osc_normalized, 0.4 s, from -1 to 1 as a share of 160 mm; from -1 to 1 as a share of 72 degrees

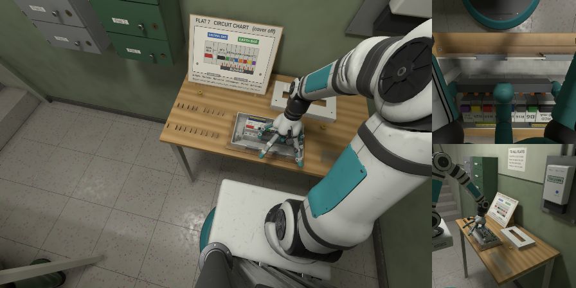R 383 26 91, -26 0 -96, 78 58 -22, 133, tips 0 -123 124, 112 -36 129, 47 63 146, 12 -17 93, -75 -25 146. Base. Camera 2 201 760, 43 10 -90, 23 -97 0

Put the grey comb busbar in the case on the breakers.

[-0.005, 0.006, -0.026, 0.001, -0.007, -0.007, -0.50, 0.000, 0.000, 0.000, 0.000, 0.000, 0.000, 0.000, 0.000, 0.000, 0.000, 0.000, 0.000, 0.000, 0.000, 0.000, 0.000, 0.000, 0.000]
